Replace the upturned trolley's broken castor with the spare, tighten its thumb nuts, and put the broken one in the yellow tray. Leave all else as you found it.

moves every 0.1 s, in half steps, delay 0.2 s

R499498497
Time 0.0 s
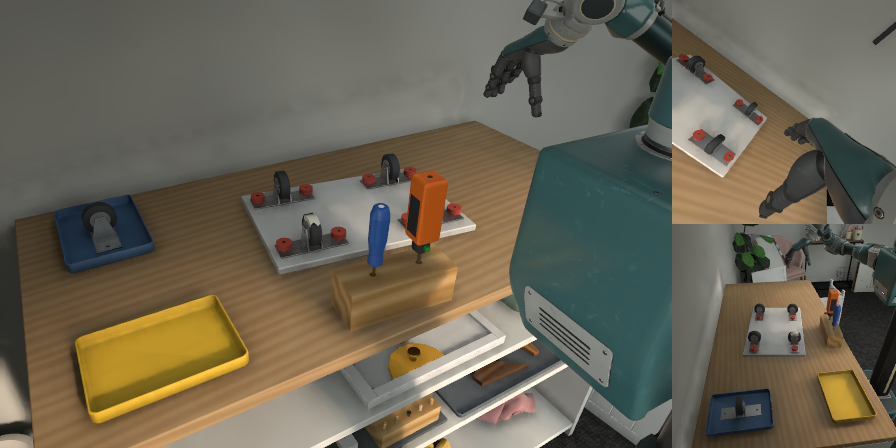C532 R582572473499600500456500590096t515488623i521606624m504606625r487607622l472604602e665565442

hold
Ri501500500r500489501l500498501
Ri502500500m501500500r500458494l502476507
Rm502500500r502436467l506446496
Rm502500500r503447447l507438468
Ri501500500r502476454l504461454
Rr501496475l501488464
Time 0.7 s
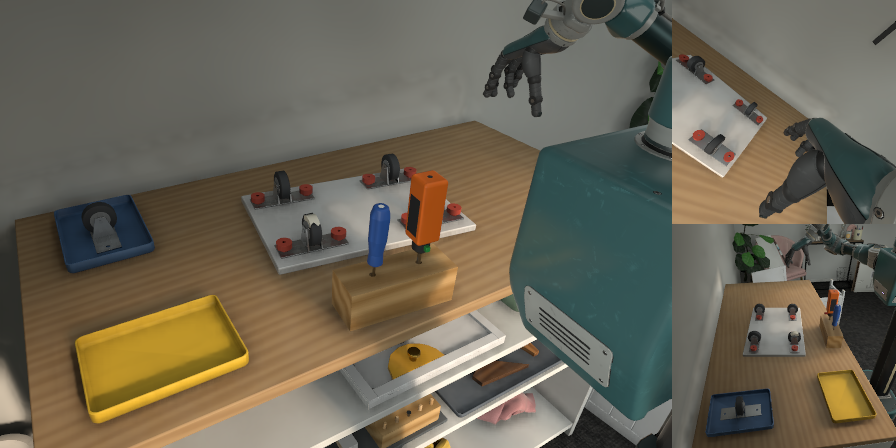C532 R582572473499600500456500590096t515488623i523605624m505606625r488565615l474579609e665565442

Rl501500483
Rr500500497l501500495
Rl501500496 B499500503
Rl500500498 B498500512
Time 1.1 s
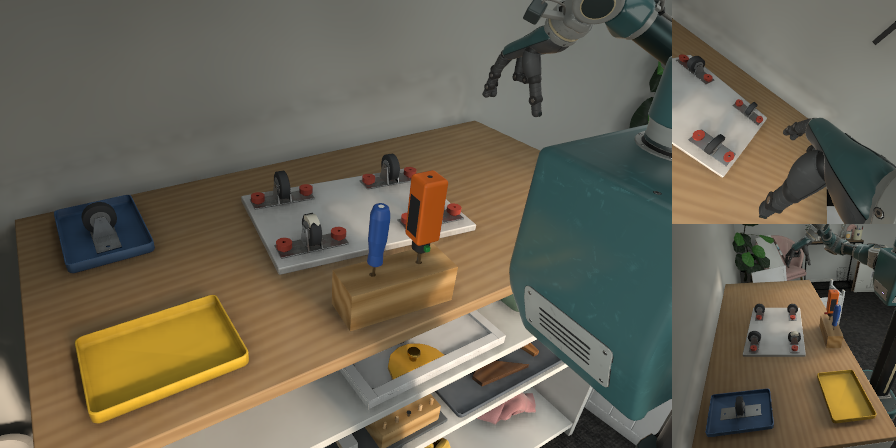C532 R582572473499600500456500590096t515488623i524605624m506606625r490540568l478539563e665565442

Rr500500499 B496500525
B494500538
B493501548
B491501557
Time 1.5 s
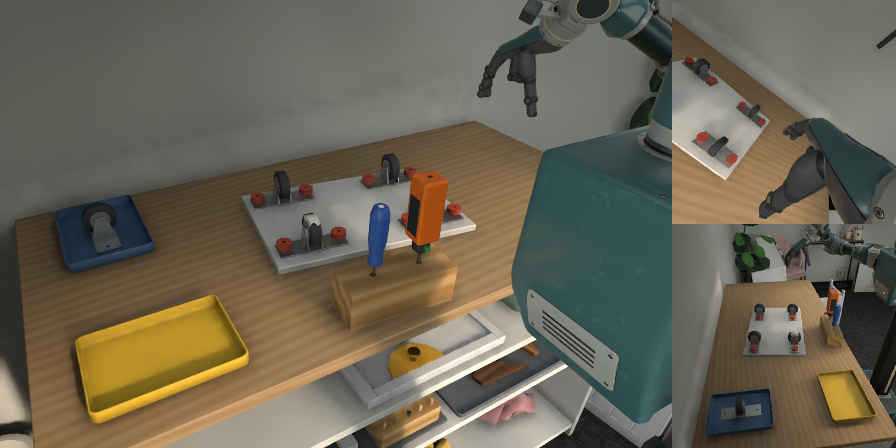C532 R578572472499600500453500588096t515488623i524605624m506606625r490540567l479539560e662565444

B490501565
B489500572
B488500576
B488500578
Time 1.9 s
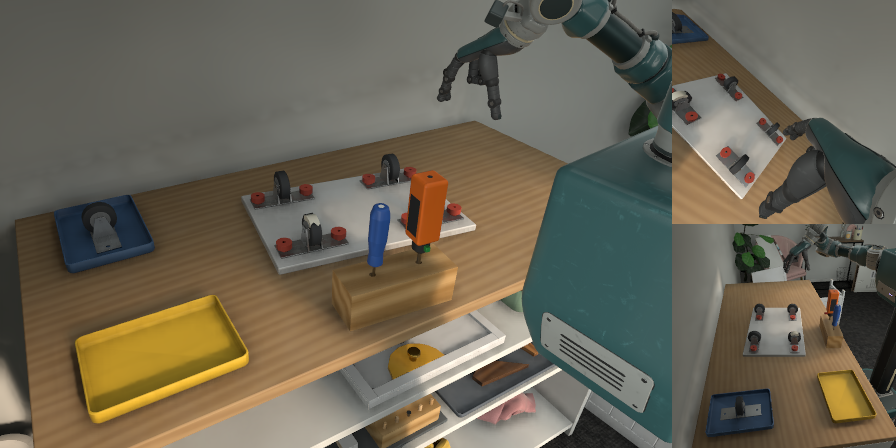C532 R558572466499600499439500579096t515488623i524605624m506606625r490540566l479539560e645565452

B488500577
B488500575
B488501571
B490501566
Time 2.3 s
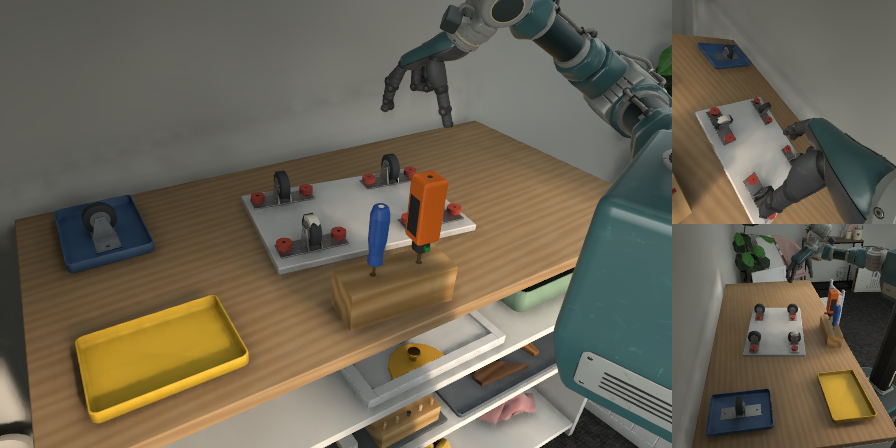C532 R532572452499600499422500563096t515488623i524605624m506606625r490540566l479539560e621565459

B491500558
B493500549
B494500538
B496501526
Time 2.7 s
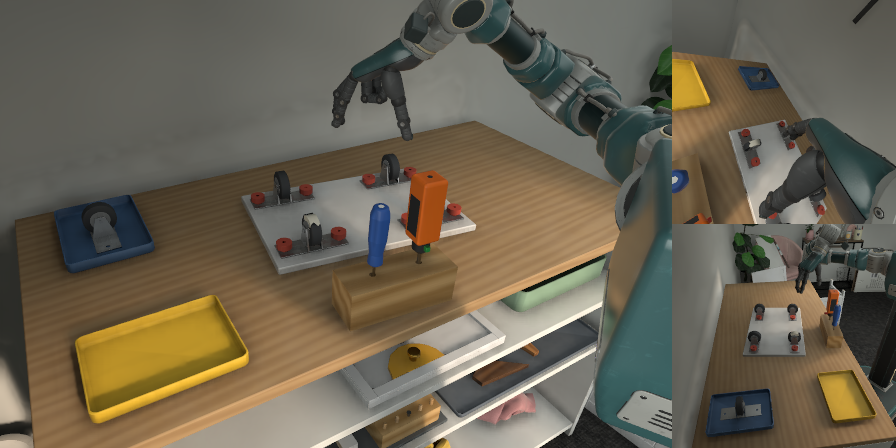C532 R513572435500600499411500546096t515488623i524605624m506606625r490540566l479539560e599565460

B498500514
hold
hold
hold
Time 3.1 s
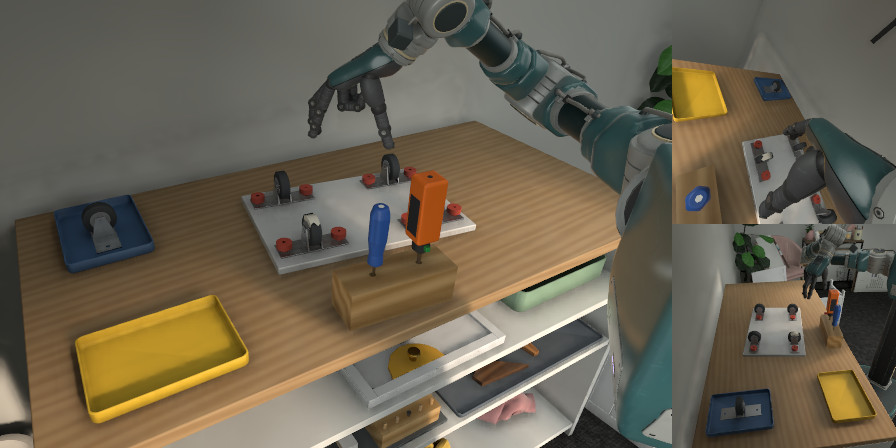C532 R507572427500600499408500539096t515488623i524605624m506606625r490540566l479539560e589565459

hold
hold
R488530513500482500500t500505501i500491501m500494500
R475562529500460500500t500511501i500486501m500489500
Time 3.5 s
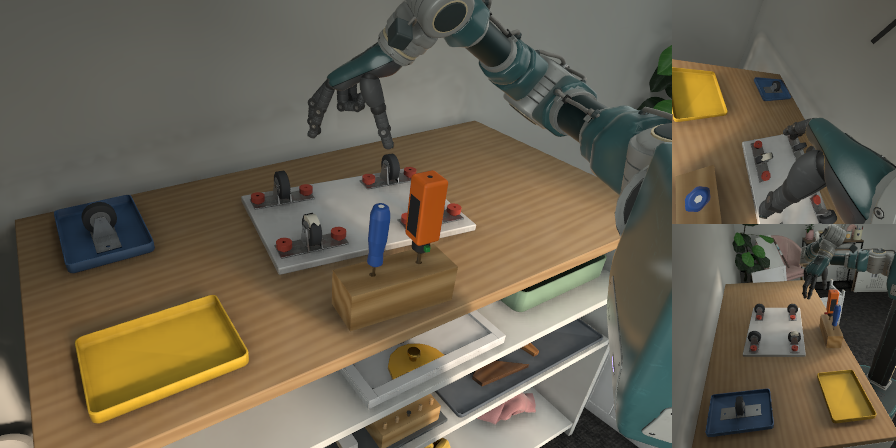C532 R507572427499600499408500539096t515488623i524605624m506606625r490540566l478539560e589565459

R466588540500446500500t500511501i500486501m500488500
R461598544500438500500t500513500i500489500m500488500
R461598544502438501500t500512500i500489500m500488500
R465590540501444503500t500513500i500489500m500488500
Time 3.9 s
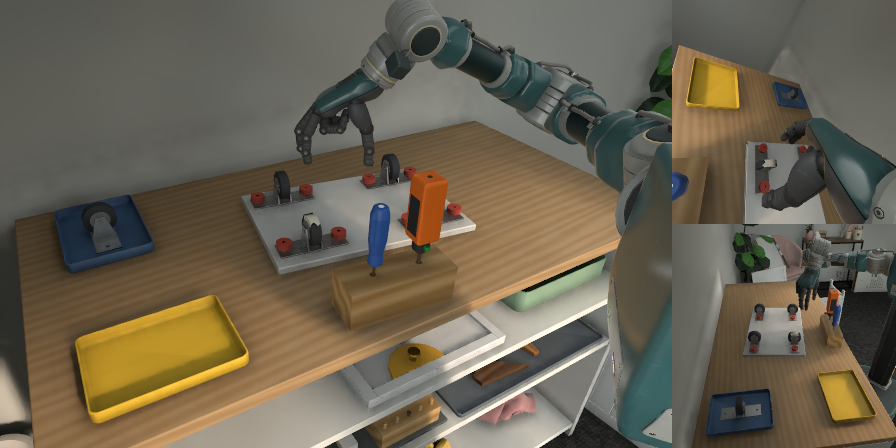C532 R501586434501600499400501509080t515498624i524591626m506595625r490540566l479539560e596569459

R472574532501454503500t500513500i500489500m500488500
R479558526502464501500t500512500i500488500m500488500
R486534514500478500500t500510500i500495500m500489500
R493516506500490500500t500503500i500495500m500495500
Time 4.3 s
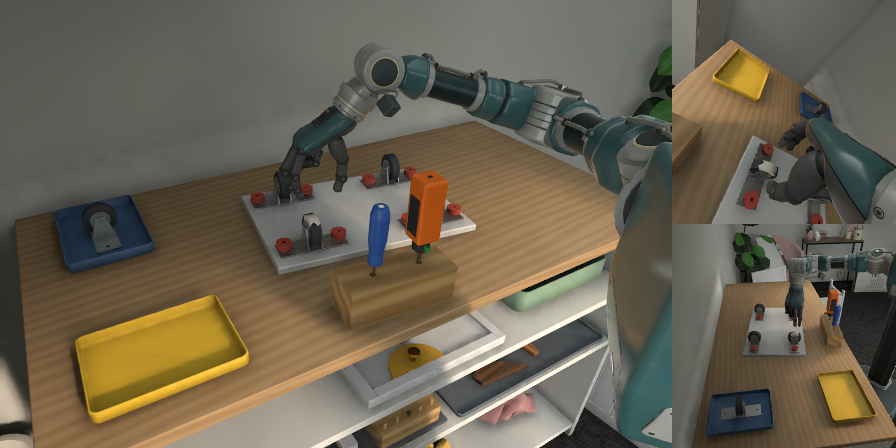C532 R493604443500600500404500471050t515514624i524578626m506580625r490540566l479539560e595575458

R498506499t500502500m500496500
R501502498502498501500t500499500i500499500m500499500
Rt500510499i500494499m500494499r500500499l500500499
Rt500502500i500499500m500499500r500501500l501500500
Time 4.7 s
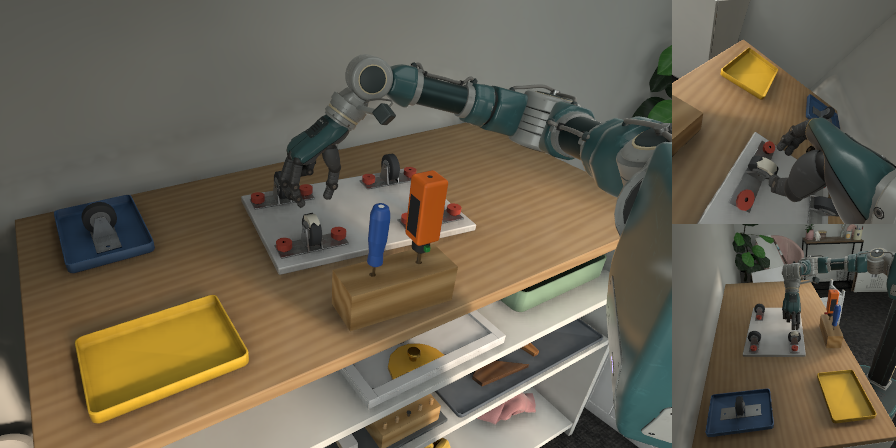C532 R492608444500600500407500464037t515520624i524571626m506572625r490540566l479539560e593578458

Rt500506499i500497499m500497499
Rt500498500i500503500m500502500r500500501l500500501
Ri500502500
hold
hold
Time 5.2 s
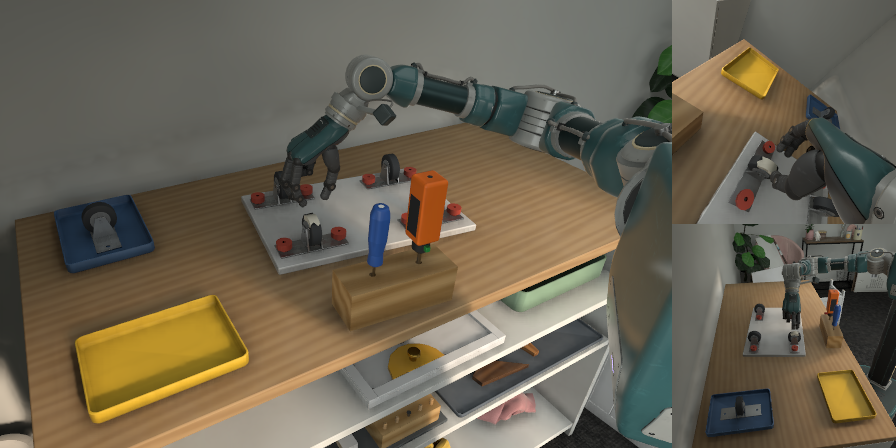C532 R492608445500600500407500463030t515525624i524569625m506569625r490540566l479539560e593578458

hold
hold
R501498496
hold
R501498496
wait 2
R500526496
R500552494
R500556494
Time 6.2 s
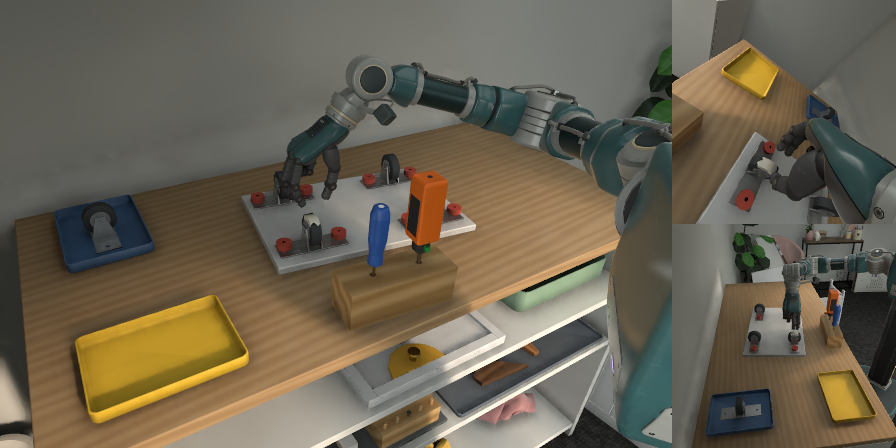C532 R492608444500600500407500463032t515523624i524571625m506571625r490540567l478539560e593578458

R501542496499500502500
R501522496
R503506499500500500500
R501498498
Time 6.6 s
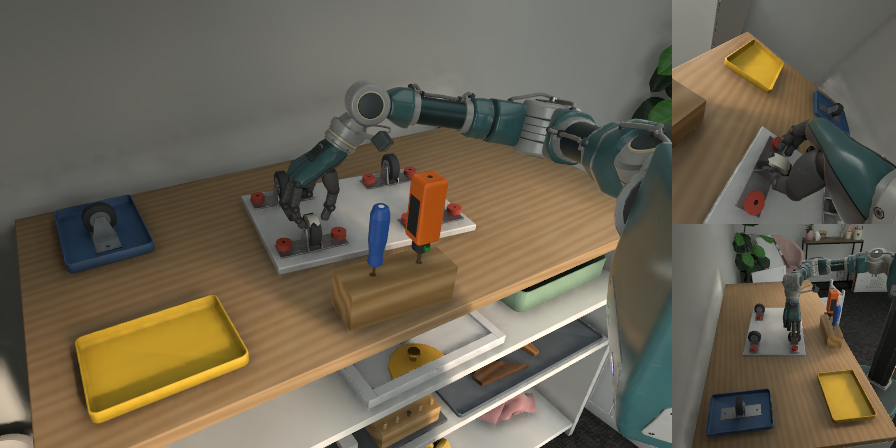C532 R492619444500600500407500463032t515523624i524571625m506571625r490540567l478539560e594581457

hold
Rt500502500i500498500m500498500
Rt500507500i500492500m500493500
Rt500511500i500488500m500489500
Rt500503500i500499500m500499500r500500499l501500499
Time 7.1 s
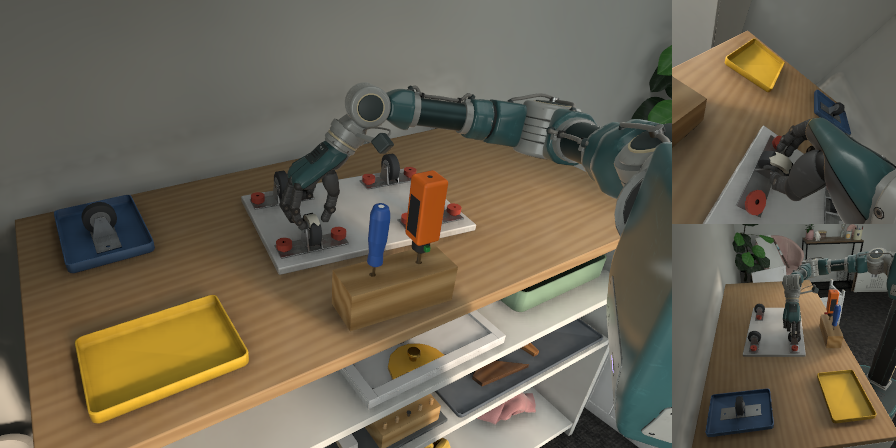C532 R492619444500600500407500463031t515524624i524570625m506570625r490540567l478539560e595581457

Rt501513496i499495498m500495498r500500497l501500498
Rt503526489i498489495m500490494l501500497
Rt504534484i497483493m499484492r500500497
R500498500r500500497l501500497
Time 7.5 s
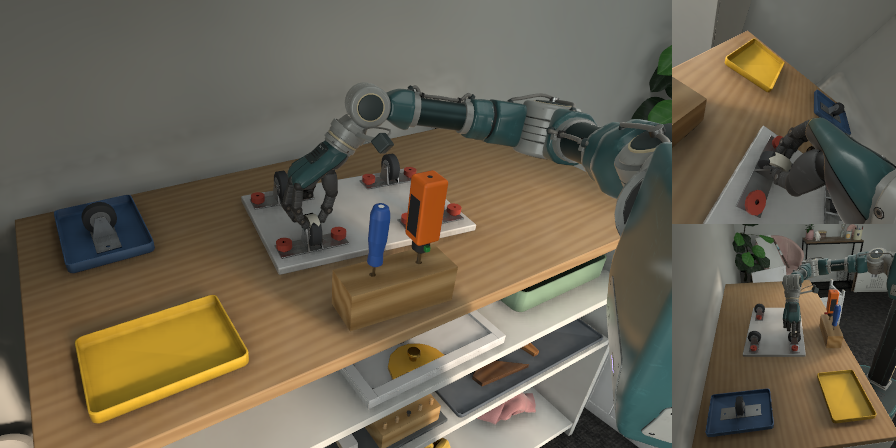C532 R492619444500600500407500463017t515532623i524564625m506564625r490540565l479539559e595581457

R500498504500502500500t504532485i498481493m499483493r500500497
R499498513500504500500r500500497l501500498
R501498520r500500497l500500498
R500498528502504501500t503532485l500500498
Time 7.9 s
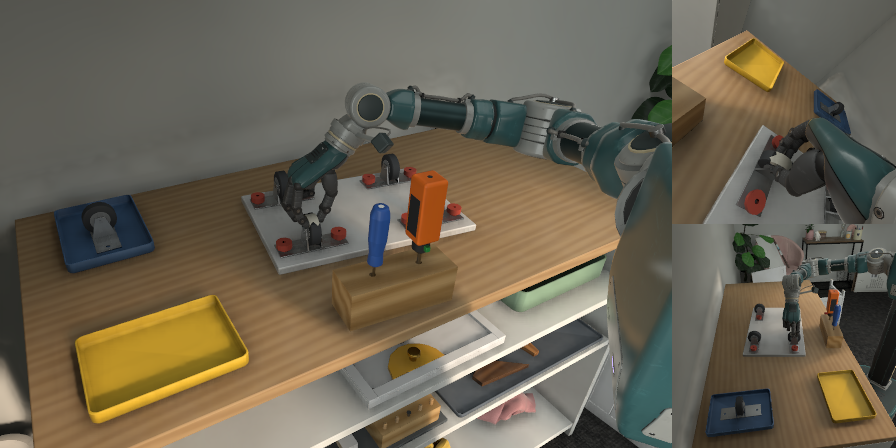C532 R492619444500600499407500464015t515534623i524563625m506564624r490540561l479539555e595581457

R501498530502506501500m499483492r500501497l500500498e506490502
R503498529502506501500
R504498523501506498500i496481493l500501498
R501498518
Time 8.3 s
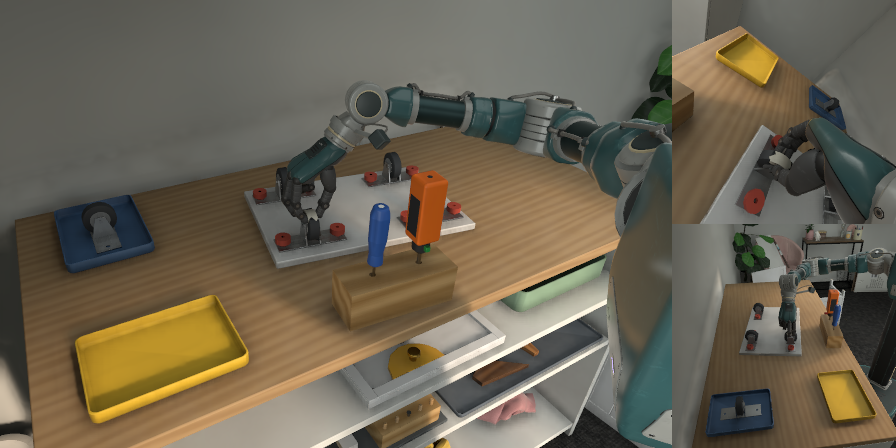C532 R491619449499600500406499467015t516534623i525564625m507564625r490540558l479539553e595580457

R501498513r499501499
R503498508
Rr500501499l500501500
hold
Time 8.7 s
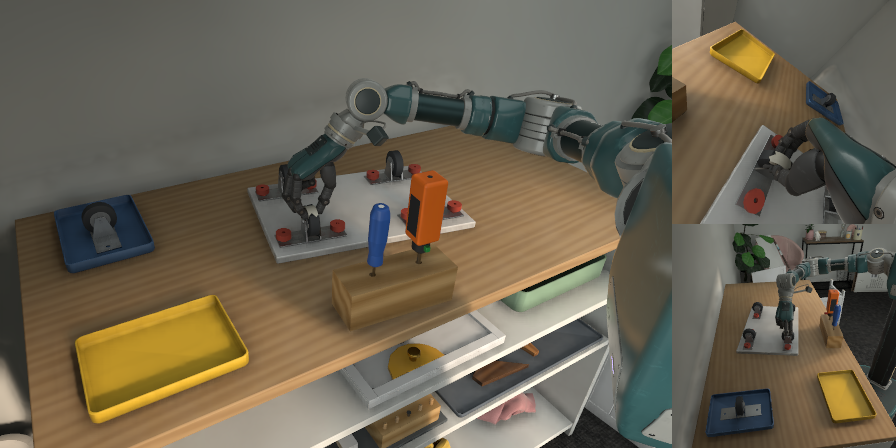C532 R491619452500600499405500468015t516534623i524564625m507564624r490541557l479540551e595580457

hold
R504498501t501517494i498490497m499491496
R503496499t500499500i500499500m500499500l500499500
R503496497i500501500m500501500
R502496494t500499500i500501500m500501500
R504494491t500499500i500502500m500502500
R502490490500502500500t500498500i500502500m500502500
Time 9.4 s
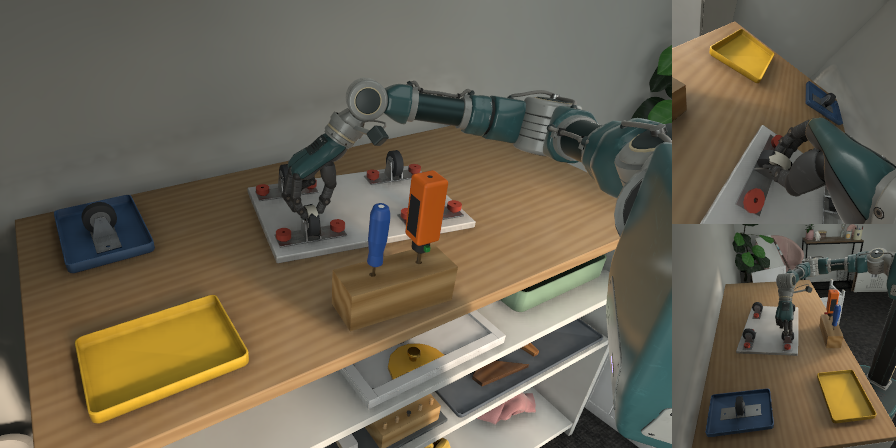C532 R491619452500600500405500469018t516532623i525565625m507565625r490542557l478540551e595580458

R505470493500512500500t499489501i500509500m500509500r500499504l500500503
R509450499498526499500t499489501i499508500l501499503
R519458506496548500500m500505500l501499506
R527480509494568500500i499501500r500500505
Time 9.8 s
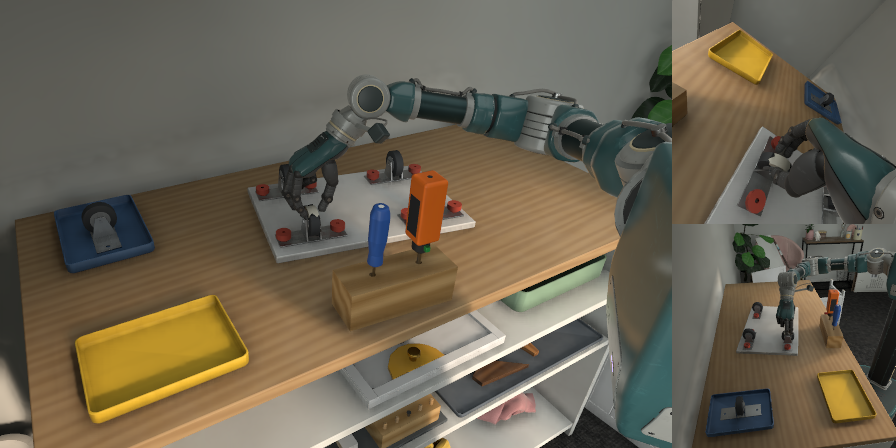C532 R492616451500600500404500472025t516529624i525569626m507569625r490541557l478540552e595579458

R533498509494578500500t500498500
R531502508495580502500r500500504l500500502
R529504507495574502500l500500502
R526504506495568502500r500500502
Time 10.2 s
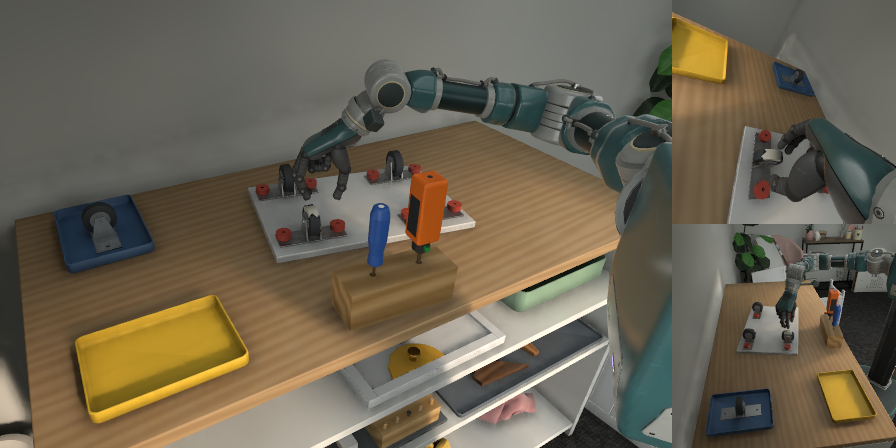C532 R497611453499600495401500517039t515520624i524574626m507574625r491540563l479539558e603574458

R522504504495556502500
R516504502497544503500
R510502502499528502500
R505500498500512500500
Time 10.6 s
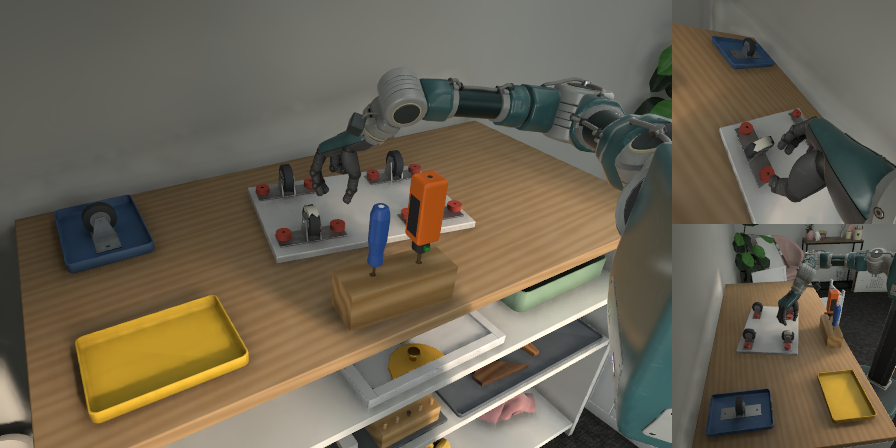C532 R502612455494600493422500562040t515519624i524574626m507574625r491540566l479539559e606573458

R503498497500504500500
R503498499500502500500
hold
hold
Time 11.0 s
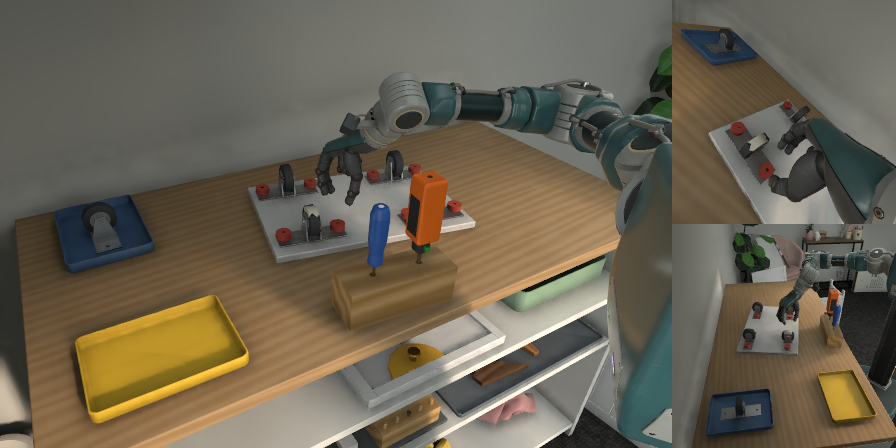C532 R503613456492599493431500572040t515519624i524574626m507574625r491540566l479539560e606574458

hold
R500504496500518500500t500501500
R501512496500538500500
R500518496500554500500
R500520496500562500500e449524499
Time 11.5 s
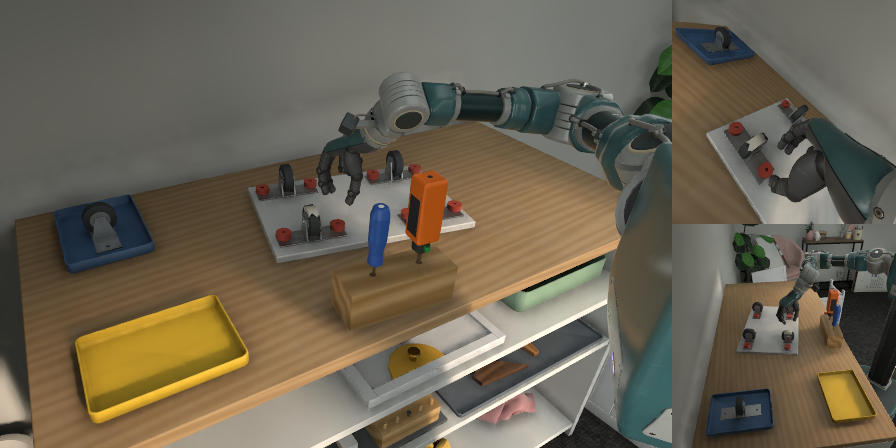C532 R504613456492599493435500576040t515520624i524574626m507574625r491540566l479539560e605574458

R499522497502566501500
R501522498503568499500
R501524496501568498500
R501524496501566498500
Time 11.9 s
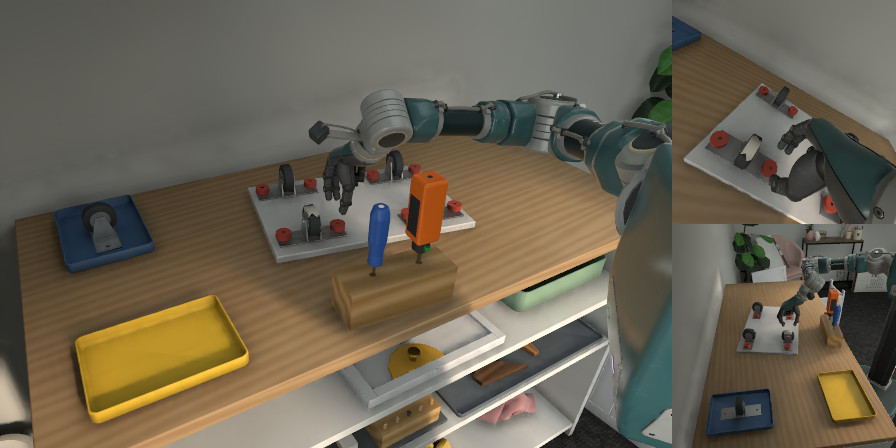C532 R503617456489599497473500596039t515520624i524574626m507574625r491540566l479539560e595580457

R501526498500560500500e445518487
R499526497500554500500e454484497
R501526498501544498500e462466502
R501524498501534498500e470470501
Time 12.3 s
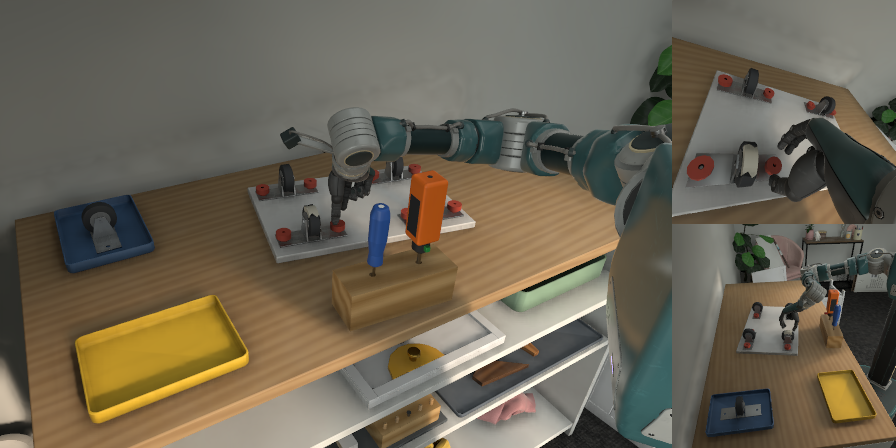C532 R503623456489599502521501598039t515520624i524574626m507574625r491540566l479539560e582586455

R501518496500522500500e481484499
R501510498500512500500e492494499
hold
R501500498500502500500
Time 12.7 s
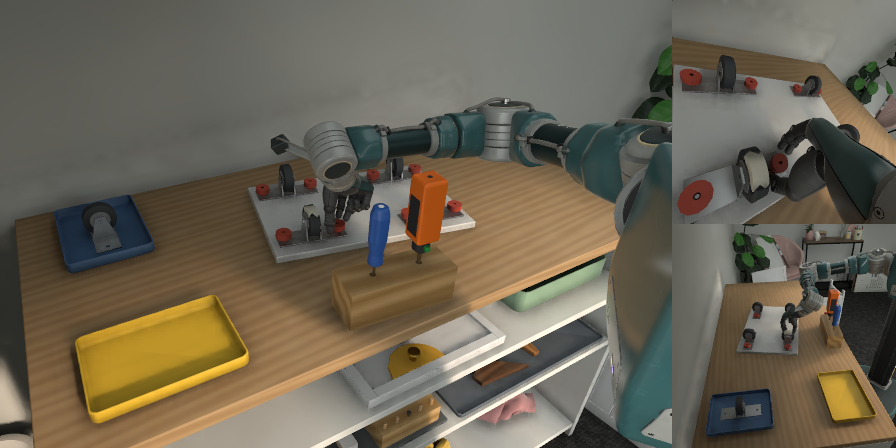C532 R503628456491599505546500589039t515520624i524574626m507574625r491540566l479539560e575581455

hold
Re499492502
hold
hold
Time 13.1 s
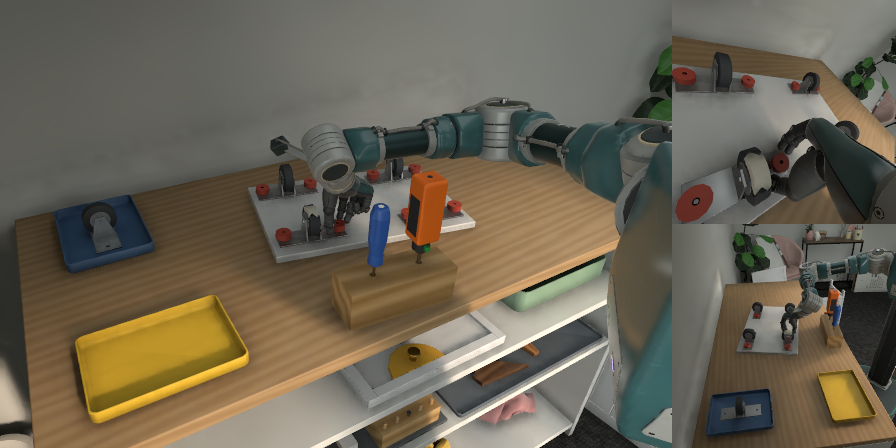C532 R503629456491599505549500587039t515520624i524574626m507574625r491540566l479539560e575581454

hold
R501500496t500501500i500499500
R500502496t500509499i500495499m499496499r500500499l500500499e499492502
Rt500502500i500497500m499498500r499500500l501500500
Rt500506500i500493500m500493500
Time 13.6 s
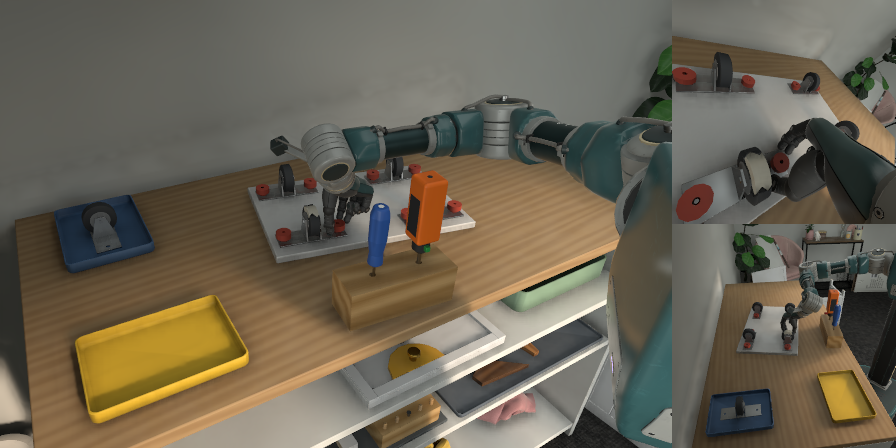C532 R503629456491599505549500587039t515520624i524574626m507574625r491540566l479539560e574580455

Rt500508500i500490500m500489500l500500501
Rt500506500i500494500m500494500
Rt501513496i499494498m500495497r500500498l500500498
Rt503527489i498489495m499490494r500500497
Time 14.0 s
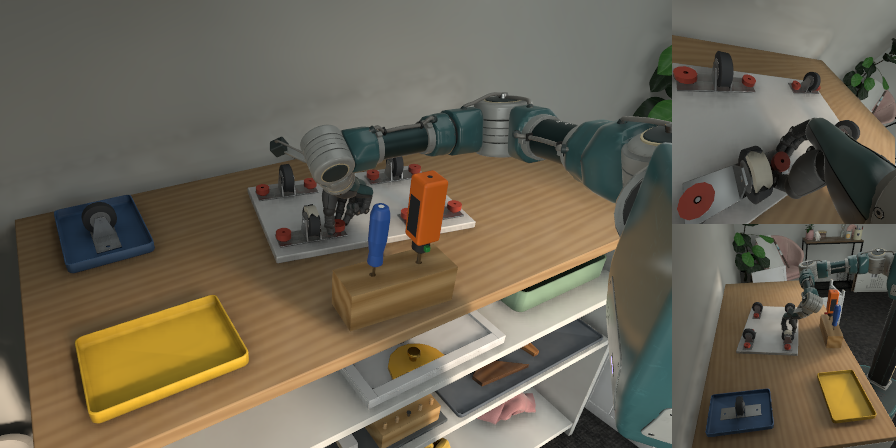C532 R503629456491599505549500587025t515527624i524567626m506568625r490540566l479539560e574579455

Rt504534485i498484494m499485493
Rt504532486r500500497l501501497
Rt504533486i497481494m500482493r500500497
hold
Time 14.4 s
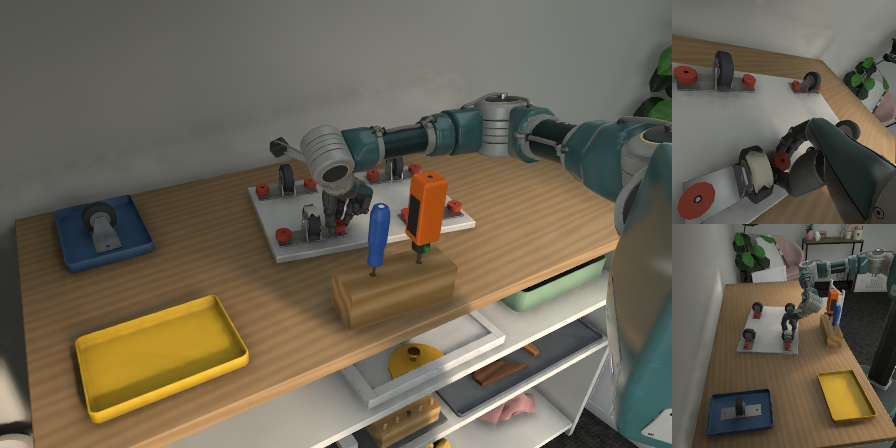C532 R503630456491600505548500588021t515531623i524566625m506567624r490540564l479539558e574579455

Rm500483493r500500497l500500498
Rt504533485l500500498
R501498498502496501500
R501498498502486501500r500501497l500501498
R503498499500474500500
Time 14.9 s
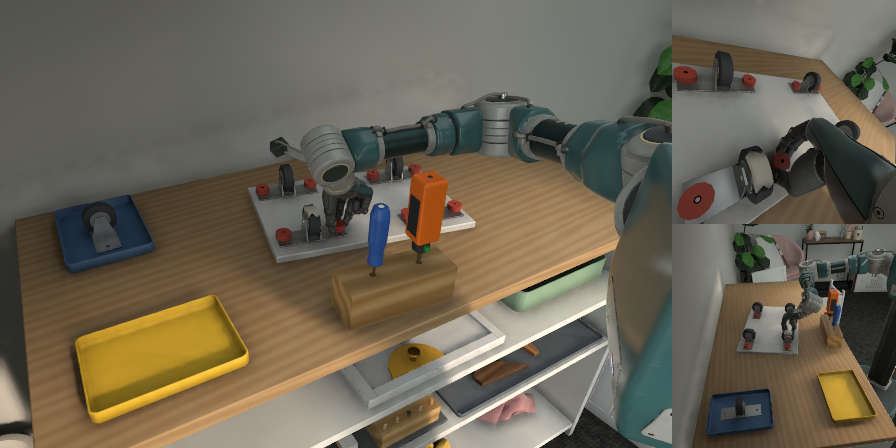C532 R503630456491599505548500588021t515530624i524565625m506567624r490540560l479540554e574579455

R503498499500470500500
R501498498500472500500r500501499l500501499
R501498498500474500500
R501498498500474500500t499534484m500486494r500501499l500501499
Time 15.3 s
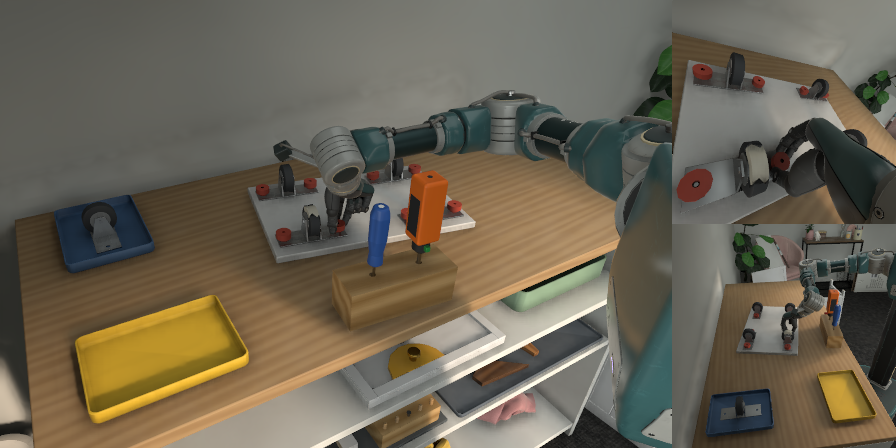C532 R503630456490599504534500594020t518530624i523566625m506565624r490541557l478541552e578578456

R501498498499476502500
R499496497499476502500t495534485r500501499
R499496497500476500500
R499498497500474500500
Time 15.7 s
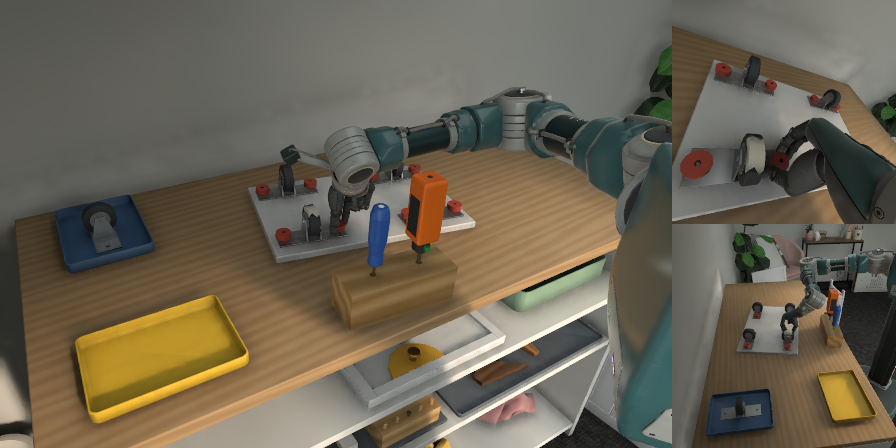C532 R504630456490599502517500599020t522530624i523566625m505564624r490542556l478542551e583577457

R499498497500472500500t492534484m500488495
R499498497499470502500
R499498497499466502500
R501498498500462500500t495526490i499486495m501491496e537484504
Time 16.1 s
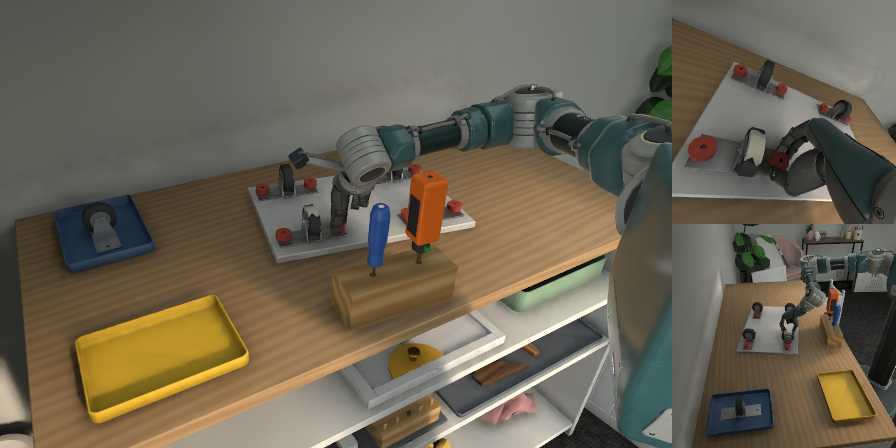C532 R504630456490600500499500600020t522530624i523566625m505564624r490543556l478542551e588575458

R503498499500462500500t501509498i499495499m500495499
R504498500500464500500t508500500i499500500m500497499
R504498500500474500500
R503498499500486500500m500497499
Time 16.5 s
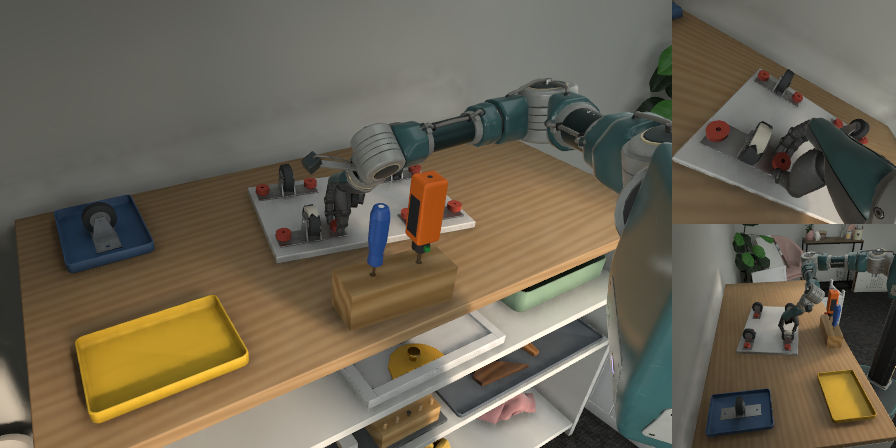C532 R503629456490599497473500596021t514530624i524565625m505567625r490543556l478542551e594573459

Rt495507499i500496499m501499500r500498510l501497508
Rt495517496i500491498m501495499r500498508l501497507
Rt497528490i499486496m501489496r500499504l501499503
R501500498t501533487i498483495m500485494r500500497l501501498
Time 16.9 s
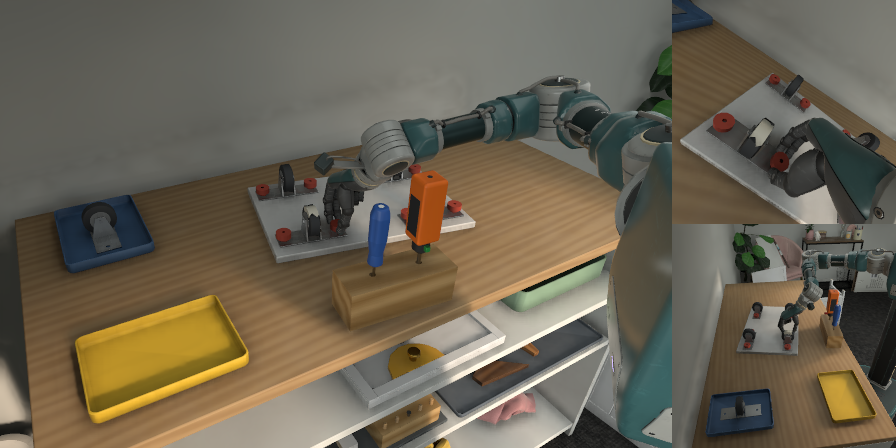C532 R504629456491599496461500592024t520528624i523567626m505566625r490542557l478541552e598572459

R501500498500494500500t501523492i498489497m500489496r500500498l501500498
R503498499500462500500t500507498i499497499m500497499r500500501l500499501
R502498501500430500500t501500500i500501500m500500501
R502498501499424502500m499500500r500500502
